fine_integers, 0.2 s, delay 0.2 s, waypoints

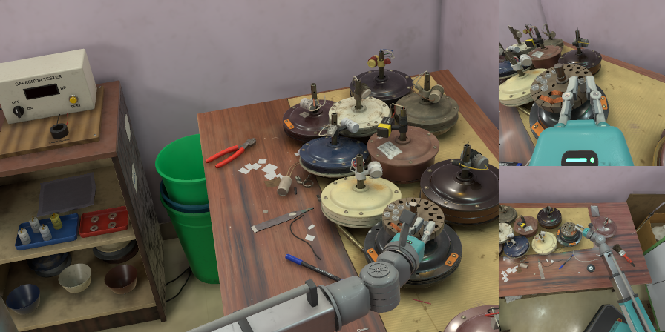R 407 822 919, -5 100 -6, 100 4 -2, 11. Camera 820 -99 1811, -55 60 -58, 79 60 -13
40746,82199,91900,-12266,-12578,-11337,1073

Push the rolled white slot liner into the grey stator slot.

40751,82204,91778,-12158,-12663,-11430,21
